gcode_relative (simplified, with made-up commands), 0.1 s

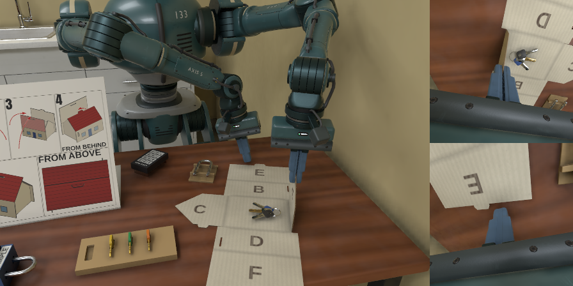R 335 182 18, 11 24 -96, -39 -88 -27, 0. L 575 193 105, -1 -1 -100, -41 -91 2, 1. Base. Camera 1077 -114 482, -85 24 -47, 27 96 -2

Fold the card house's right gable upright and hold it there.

T1 G91 G1 X1.2 Y-2.6 Z-1.0 A0.0 B0.0 C0.0 S0.3
T2 G91 G1 X2.8 Y-2.1 Z2.0 A0.5 B1.4 C0.0 S0.8
